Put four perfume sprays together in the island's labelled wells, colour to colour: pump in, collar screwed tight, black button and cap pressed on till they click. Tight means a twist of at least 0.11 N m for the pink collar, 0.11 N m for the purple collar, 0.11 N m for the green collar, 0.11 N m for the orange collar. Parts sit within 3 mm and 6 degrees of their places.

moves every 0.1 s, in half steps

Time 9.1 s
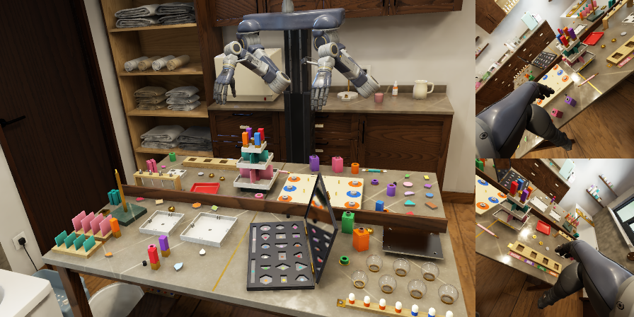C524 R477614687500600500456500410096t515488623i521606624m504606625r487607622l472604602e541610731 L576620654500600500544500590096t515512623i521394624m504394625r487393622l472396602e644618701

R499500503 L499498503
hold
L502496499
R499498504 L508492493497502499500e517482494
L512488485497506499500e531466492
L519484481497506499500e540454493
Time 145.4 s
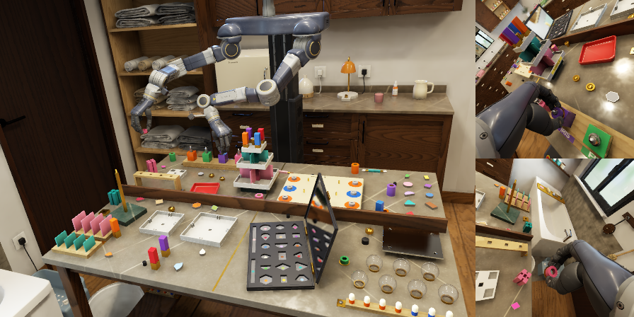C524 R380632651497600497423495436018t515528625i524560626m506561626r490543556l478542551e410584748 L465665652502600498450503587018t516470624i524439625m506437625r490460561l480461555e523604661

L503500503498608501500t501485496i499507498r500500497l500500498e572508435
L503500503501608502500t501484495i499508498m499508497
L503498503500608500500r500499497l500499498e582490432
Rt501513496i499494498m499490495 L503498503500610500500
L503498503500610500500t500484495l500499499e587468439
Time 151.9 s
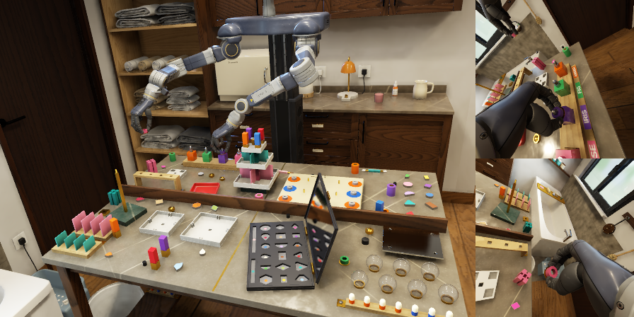C524 R380632651496600497423495436018t514527624i524559626m506561626r490543556l478542551e410584749 L465665653497600500600503498017t515471624i524439625m506438625r490457556l478458551e558578629

hold
Lt500494499i499503499m500503499
Lt500499500i500501500m500501500
Lt500501500i500499500m500499500
L502498504500496500500t500502500i500497500m500497500
L502500504500476500500t500503500i500496500m500496500
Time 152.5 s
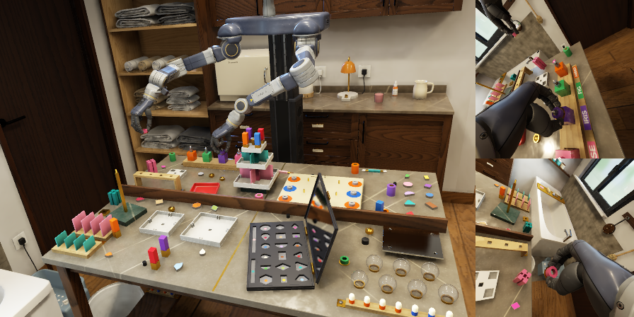C524 R380632651496600497423495436018t514527624i524559626m506561626r490543556l478542551e410584749 L465665653498600499600502502022t515473624i524436625m506436626r490457556l478458551e558579629

L503500503500452500500t500505500i500494500m500493500r500501501l500501501
L503498501500440500500i500494500r500501502e509574520
L502498499498426501500t500502500r500502506l501502505
L501500502498408501500r500501504l501501503e460570539
L501500502500396500500r500501507l501501506
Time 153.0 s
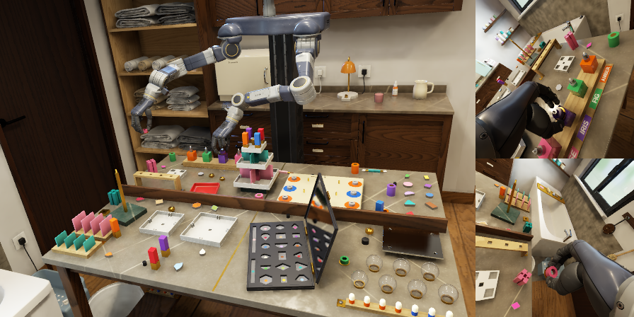C524 R380632651496600497423495436018t514527624i524559626m506561626r490543556l478542551e410584749 L465665653498600498581503559032t515477624i524430625m506429626r490459560l478460555e558598635

L500498500500392500500e414546554
L501500502499390498500r500501504l500501504
L501500502499390498500r500500502e405520567
L503500503499390498500
L503500503499392498500
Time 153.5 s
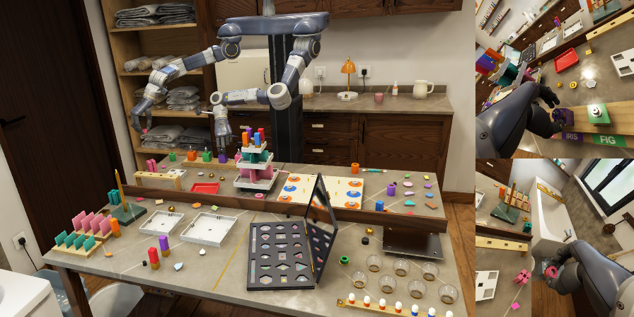C524 R379632651496600497423495436018t514527624i524559626m506561626r490543556l478542551e410584749 L464665652501600498481502598032t515477624i524430625m506429626r490459566l478461559e535607652

L503500503500392500500e418488568
L502498499500392500500
L502498499500402500500t500496500i500504500m501506499
L505500502500420500500
L504498500500432500500t500496500i500504500
